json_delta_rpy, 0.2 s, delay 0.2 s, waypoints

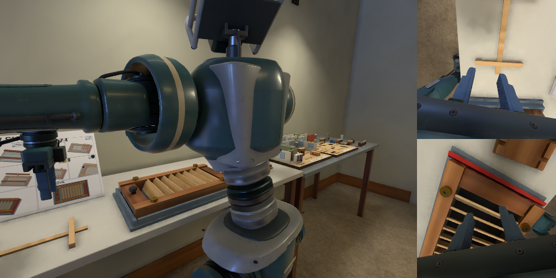R 344 -230 153, 0 0 -100, -86 -52 0, 42. L 330 370 162, 0 0 -100, 95 -32 0, 37. Base. Camera -291 403 388, 70 -69 -19, -70 -71 0

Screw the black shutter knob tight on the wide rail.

{"right": {"position": {"x": -9.9, "y": -97.7, "z": 5.6}, "rotation": {"roll": -0.1, "pitch": 0.3, "yaw": 0.4}}, "left": {"position": {"x": 0.6, "y": 0.0, "z": -0.4}, "rotation": {"roll": 0.1, "pitch": 0.0, "yaw": 0.0}}, "base": {"forward": 0.1, "left": 0.0, "turn_left": 0.0}}
